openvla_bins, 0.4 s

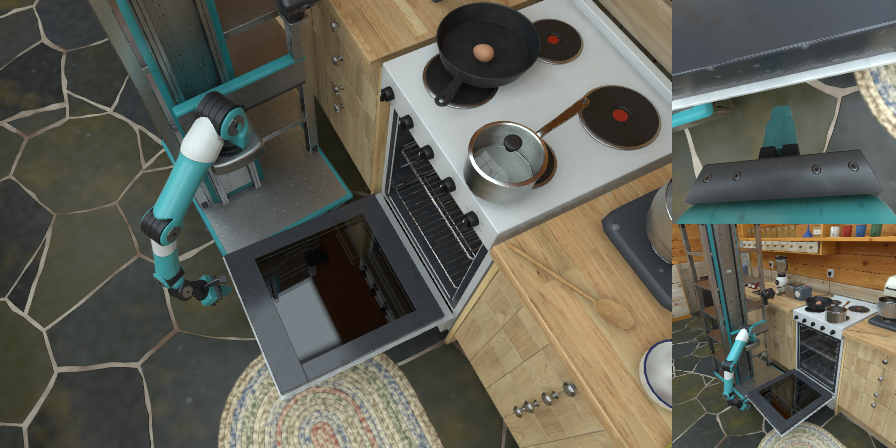R -387 238 1893, 62 14 77, 38 81 -46, 0. Camera 1989, -3 -44 -90

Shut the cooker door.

146 123 137 130 130 127 0
